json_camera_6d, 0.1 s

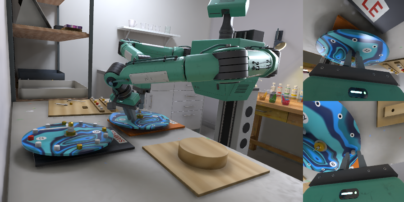R -57 24 1025, -8 98 19, -43 -21 88, 25. L -81 67 866, 20 76 62, -86 -16 48, 13. Base. Camera 292, 8 -98 -19
{"right": {"position": [-0.057, 0.024, 1.025], "rotation": [-0.900, 0.016, -0.436, -0.430, -0.206, 0.879], "gripper": 0.025}, "left": {"position": [-0.081, 0.067, 0.866], "rotation": [-0.463, 0.634, -0.620, -0.863, -0.163, 0.477], "gripper": 0.013}, "base": [0.000, 0.000, 0.000]}

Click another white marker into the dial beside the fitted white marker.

{"right": {"position": [-0.072, -0.008, 1.022], "rotation": [-0.900, 0.017, -0.435, -0.429, -0.206, 0.879], "gripper": 0.030}, "left": {"position": [-0.081, 0.073, 0.867], "rotation": [-0.462, 0.630, -0.624, -0.864, -0.161, 0.477], "gripper": 0.013}, "base": [0.000, 0.000, 0.000]}
